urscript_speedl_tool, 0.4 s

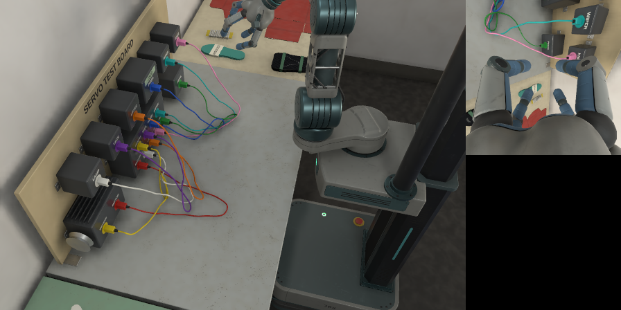R 16 825 1216, -59 79 16, -36 -44 82, 70, tips 0 -44 158, 44 0 158, 0 44 158, -44 0 157. Base. Camera 1932, 1 76 65, 100 -1 0

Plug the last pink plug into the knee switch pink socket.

halt
